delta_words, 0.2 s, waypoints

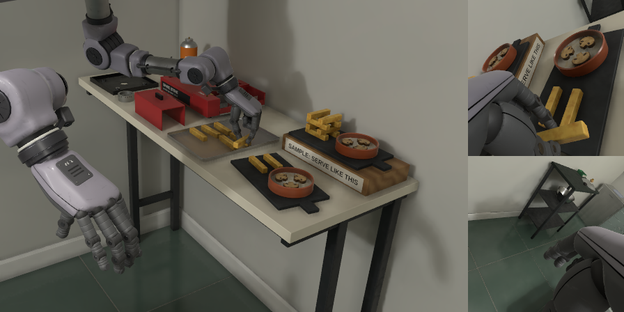R -170 434 595, 0 100 0, 92 0 -40, 96, tips 15 -12 123, 26 105 124, 5 106 125, -16 106 122, -40 102 103. L 60 575 1301, 0 100 1, -96 0 28, 3, tips 15 -34 125, 22 -59 126, 5 -44 66, -12 -41 59, -27 -39 54. Base. Camera 652, 2 44 90, 100 -5 0

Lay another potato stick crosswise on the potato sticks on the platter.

R tipaway 0 L right 69 down 21 near 50 cw 29 close 3t501493498i499507498m500500500r500500500l500500500 B500500500
